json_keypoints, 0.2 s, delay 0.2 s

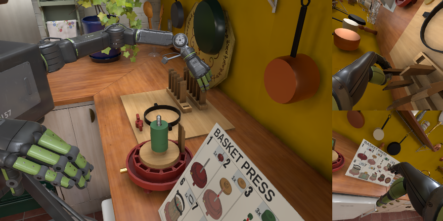R 478 -278 1223, 31 11 -94, 89 32 33, 96, tips 15 -12 123, 21 106 124, 4 106 125, -13 107 122, -28 104 102. L 567 522 1024, 36 22 -90, -59 81 -4, 7, tips 15 -37 124, 23 -59 125, 6 -59 125, -10 -40 63, -21 -40 57. Base. Camera 730 -478 1502, -28 81 -51, 95 32 -1
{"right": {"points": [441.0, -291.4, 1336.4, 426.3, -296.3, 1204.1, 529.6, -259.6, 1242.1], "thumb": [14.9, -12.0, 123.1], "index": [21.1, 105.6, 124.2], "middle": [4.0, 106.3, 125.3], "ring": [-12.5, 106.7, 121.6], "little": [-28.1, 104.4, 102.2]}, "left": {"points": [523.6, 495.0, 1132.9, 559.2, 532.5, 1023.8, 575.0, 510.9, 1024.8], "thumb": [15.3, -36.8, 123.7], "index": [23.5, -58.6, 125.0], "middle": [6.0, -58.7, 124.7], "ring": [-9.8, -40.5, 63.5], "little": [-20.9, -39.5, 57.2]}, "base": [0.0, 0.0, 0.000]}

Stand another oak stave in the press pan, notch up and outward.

{"right": {"points": [440.9, -291.5, 1336.5, 426.1, -296.2, 1204.2, 529.4, -259.6, 1242.2]}, "left": {"points": [523.2, 494.0, 1141.4, 560.8, 528.8, 1032.4, 572.6, 512.6, 1033.2], "thumb": [17.1, -54.9, 116.5], "index": [21.6, -48.5, 122.0], "middle": [6.1, -49.7, 120.7], "ring": [-9.7, -40.5, 59.1], "little": [-20.8, -39.7, 54.3]}, "base": [0.0, 0.1, 0.000]}
